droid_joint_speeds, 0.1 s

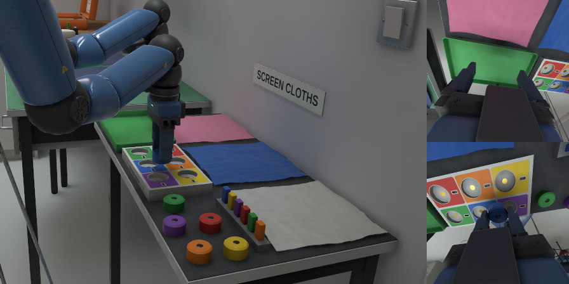R joints -41 17 88 0 -105 40, 423 84 80, 0 0 -100, 1 -100 0, 43. L joints 25 18 95 0 -113 -25, 492 407 130, 0 0 -100, 0 -100 0, 94. Torso joints 670. Base. Camera 127 -882 472, 38 86 -34, 92 -38 7

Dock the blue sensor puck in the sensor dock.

[-0.27, 0.19, -0.30, 0.00, 0.11, 0.27, 0.61, 0.00, 0.00, 0.00, 0.00, 0.00, 0.00, 0.00, 0.000, 0.000, 0.000, 0.00]
